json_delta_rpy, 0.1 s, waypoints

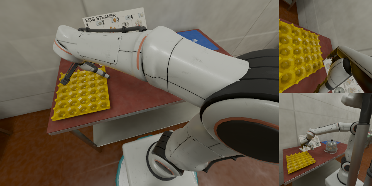R 530 230 141, 27 -39 -88, 81 59 -1, 99, tips 21 -15 175, 21 148 176, 9 62 105, -14 57 94, -30 55 84. Base. Camera 12 137 566, 58 -16 -80, -27 -96 0

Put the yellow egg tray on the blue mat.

{"arm": {"position": {"x": -5.0, "y": 49.9, "z": -18.8}, "rotation": {"roll": 0.4, "pitch": -0.1, "yaw": -2.5}, "thumb": {"thumb_x": -0.3, "thumb_y": -0.6, "thumb_z": 0.3}, "index": {"index_x": 0.0, "index_y": 0.2, "index_z": 0.1}, "middle": {"middle_x": 0.0, "middle_y": 0.0, "middle_z": 0.1}, "ring": {"ring_x": -0.1, "ring_y": -0.8, "ring_z": -0.7}, "little": {"little_x": 0.4, "little_y": -0.1, "little_z": 0.0}}, "base": {"forward": -0.1, "left": -0.3, "turn_left": 0.1}}
